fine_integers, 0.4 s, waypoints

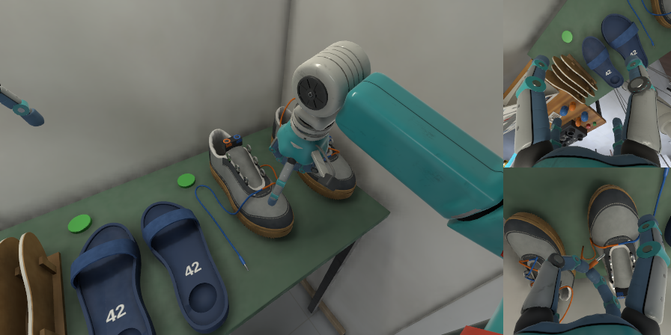R 371 -310 134, 28 -11 -95, 86 46 20, 0, tips 0 -6 112, 86 0 116, 0 7 112, -86 0 116. L 479 88 312, 0 0 -100, 0 -100 0, 126, tips 0 73 123, 73 0 123, 0 -73 123, -73 0 123. Base. Head -36 44. Camera 142 -48 463, 58 -42 -70, -59 -81 0
37108,-30980,13416,14917,24137,800,0,0,-604,11207,8582,0,11583,0,706,11226,-8620,0,11635,47924,8820,31231,-31415,0,25,12610,0,7271,12312,7281,0,12308,0,-7280,12308,-7280,0,12308,0,0,0,-6286,7754

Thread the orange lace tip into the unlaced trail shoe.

37768,-29375,13531,19095,20206,731,0,0,-226,10951,8582,0,11683,0,206,10826,-8611,0,11643,47910,8821,31227,-31415,-4,22,12610,0,7274,12311,7282,0,12307,0,-7282,12307,-7282,0,12307,0,0,0,-6279,7756
